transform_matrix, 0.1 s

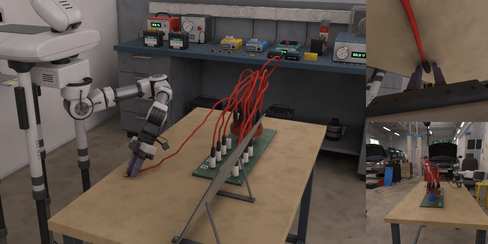R 585 -160 836, -26 -42 -87, 86 -52 -1, 27. Base. Camera 1331 -1377 1566, -38 86 -35, 91 41 0
matrix: 0.448 0.855 -0.260 0.585 0.746 -0.518 -0.419 -0.160 -0.493 -0.006 -0.870 0.836; gripper: 0.027
base: 0.000 0.000 0.000

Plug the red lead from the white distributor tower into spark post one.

matrix: 0.448 0.856 -0.259 0.585 0.746 -0.517 -0.419 -0.160 -0.493 -0.006 -0.870 0.836; gripper: 0.003
